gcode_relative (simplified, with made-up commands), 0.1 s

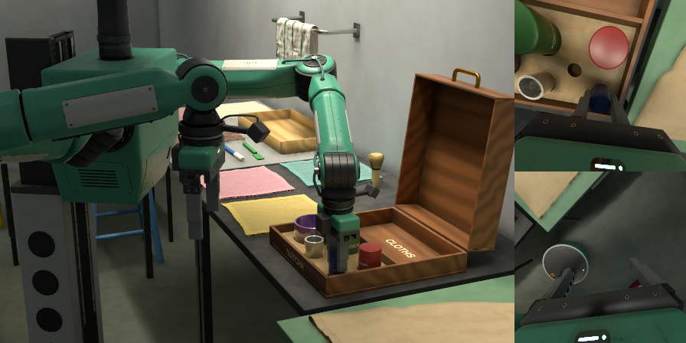R 364 -513 314, 0 0 -100, 0 -100 0, 110. L 550 -91 61, 0 4 -100, 50 -87 -4, 35. Base. Camera 620 -1576 732, -15 94 -30, 99 16 -1

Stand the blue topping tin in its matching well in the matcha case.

T2 G91 G1 X0.0 Y0.0 Z0.0 A0.0 B0.0 C0.0 S46.2
